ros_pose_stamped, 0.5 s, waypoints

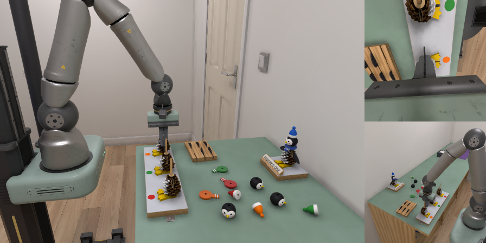R 374 57 84, 0 0 -100, -100 0 0, 2. Base. Camera 303 -783 485, 16 92 -35, 99 -17 0
pose: {position: {x: 0.3743, y: 0.0568, z: 0.0840}, orientation: {x: -0.709, y: 0.706, z: 0.000, w: 0.002}}
gripper: {position: 0.0017}
base: {forward: 0.0000, left: 0.0000, turn_left: 0.000}

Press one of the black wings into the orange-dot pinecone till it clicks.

pose: {position: {x: 0.3744, y: 0.0568, z: 0.0817}, orientation: {x: -0.708, y: 0.706, z: 0.000, w: 0.003}}
gripper: {position: 0.0177}
base: {forward: 0.0000, left: 0.0001, turn_left: 0.000}
